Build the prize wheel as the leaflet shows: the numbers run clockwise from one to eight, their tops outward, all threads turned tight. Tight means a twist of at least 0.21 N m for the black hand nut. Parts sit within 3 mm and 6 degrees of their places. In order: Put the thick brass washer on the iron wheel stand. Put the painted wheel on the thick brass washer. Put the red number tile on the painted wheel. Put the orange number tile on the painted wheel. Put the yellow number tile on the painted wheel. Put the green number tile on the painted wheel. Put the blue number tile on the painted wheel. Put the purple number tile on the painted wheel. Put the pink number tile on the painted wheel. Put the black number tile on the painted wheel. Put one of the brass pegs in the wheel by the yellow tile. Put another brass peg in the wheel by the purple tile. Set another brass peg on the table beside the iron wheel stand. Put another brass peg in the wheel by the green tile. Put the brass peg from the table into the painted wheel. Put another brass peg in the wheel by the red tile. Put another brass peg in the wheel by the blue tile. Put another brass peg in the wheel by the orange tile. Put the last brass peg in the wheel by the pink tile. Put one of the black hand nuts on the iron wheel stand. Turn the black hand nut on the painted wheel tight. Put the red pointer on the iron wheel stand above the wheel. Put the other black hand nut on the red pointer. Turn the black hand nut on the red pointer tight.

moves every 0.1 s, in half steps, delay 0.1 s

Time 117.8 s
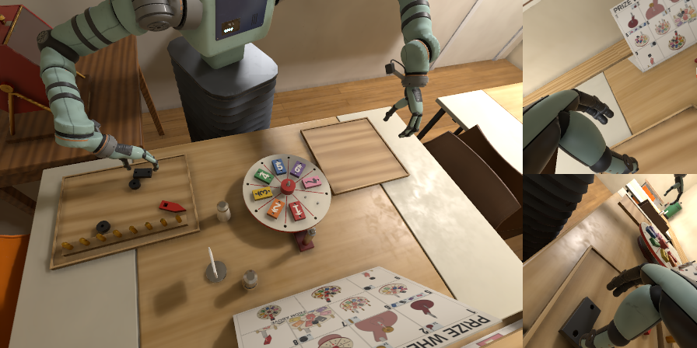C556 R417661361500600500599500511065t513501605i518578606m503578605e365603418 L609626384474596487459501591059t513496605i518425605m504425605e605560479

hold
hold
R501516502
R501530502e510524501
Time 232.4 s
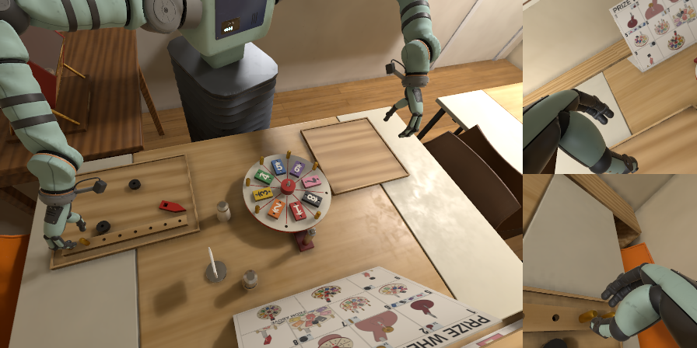C556 R396654302501600501470501405026t512520604i518558605m503559605e385557372 L609626384473596487459501591058t513496604i518426605m504426605e605561480

hold
hold
hold
R502502503
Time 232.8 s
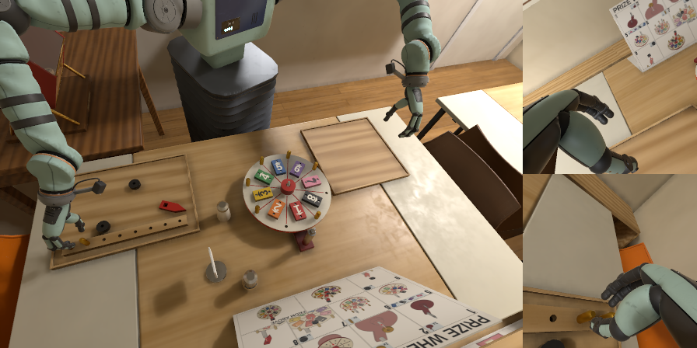C556 R396654302500600500469500405026t512520604i518558605m503559605e385557372 L609626384473596487459501591058t513496604i518426605m504426605e605561480

hold
R501500502
hold
hold
R499518503
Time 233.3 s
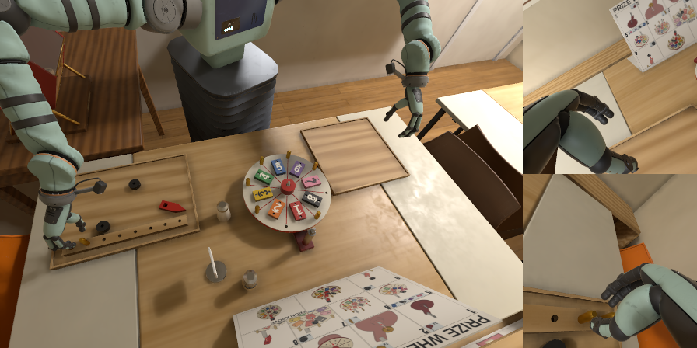C556 R396654302500600500469500405026t512520604i518558605m503559605e385557372 L609626384473596487459501591058t513496604i518426605m504426605e605561480

R499536503
R500538500
R500532500
R499520503
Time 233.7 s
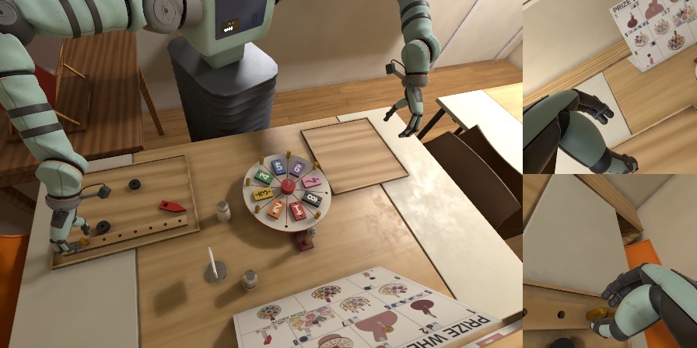C556 R396660302500600500469500405026t512520604i518558605m503559605e385562371 L609626384473596487459501591058t513496604i518426605m504426605e605561480

hold
hold
hold
Rt500504500i500495500m500495500
hold
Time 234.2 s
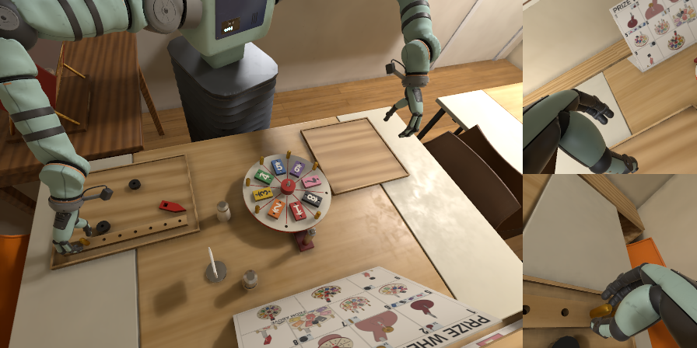C556 R396662302500600500469500405026t512520604i518558605m503559605e386563370 L609626384473596487459501591058t513496604i518426605m504426605e605561480

Rt500504500i500495500m500495500
Rt500504500i500495500m500495500
Ri500495500m500495500
Rt500503500i500495500m500495500
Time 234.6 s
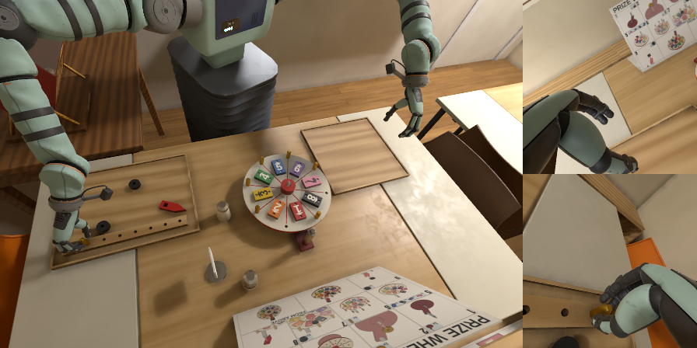C556 R396662302500600500469500405014t513525604i518552605m503552605e386563370 L609626384473596487459501591058t513496604i518426605m504426605e605561480

Rt500504500i500495500m500495500
Ri500495500m500495500
Rt500500501i499495500m500495500
Rt500502499i499497499m500499499
